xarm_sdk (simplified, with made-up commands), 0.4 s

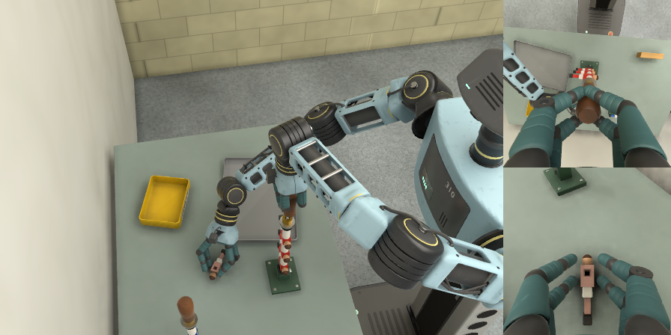R 609 -113 28, 31 56 -77, 87 -49 0, 28, tips 18 -21 131, 19 23 131, -19 22 131, -19 -23 131. L 429 -72 372, -3 -3 -100, -7 100 -2, 0, tips 21 2 127, 19 -8 130, -19 -4 128, -19 6 129. Base. Camera 615 596 1403, -9 -60 -80, -99 17 -1
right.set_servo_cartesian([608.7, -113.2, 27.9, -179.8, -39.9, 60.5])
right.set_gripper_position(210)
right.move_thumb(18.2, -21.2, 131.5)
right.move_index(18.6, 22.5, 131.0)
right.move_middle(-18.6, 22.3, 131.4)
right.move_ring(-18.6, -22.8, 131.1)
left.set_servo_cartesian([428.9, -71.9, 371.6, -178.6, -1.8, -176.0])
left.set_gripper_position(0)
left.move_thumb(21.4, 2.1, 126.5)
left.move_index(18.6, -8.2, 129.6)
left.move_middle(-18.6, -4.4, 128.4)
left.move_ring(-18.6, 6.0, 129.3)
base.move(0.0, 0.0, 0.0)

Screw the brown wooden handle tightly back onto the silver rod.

right.set_gripper_position(85)
right.move_thumb(18.2, -12.6, 130.4)
right.move_index(18.6, 14.3, 130.0)
right.move_middle(-18.6, 13.2, 130.3)
right.move_ring(-18.6, -14.5, 130.0)
left.set_servo_cartesian([429.1, -71.6, 374.0, -178.6, -1.8, -176.0])
left.move_thumb(18.1, -18.9, 112.4)
left.move_index(18.6, 30.5, 96.9)
left.move_middle(-18.6, 30.6, 97.7)
left.move_ring(-18.6, -30.8, 97.6)
base.move(0.0, 0.1, 0.0)
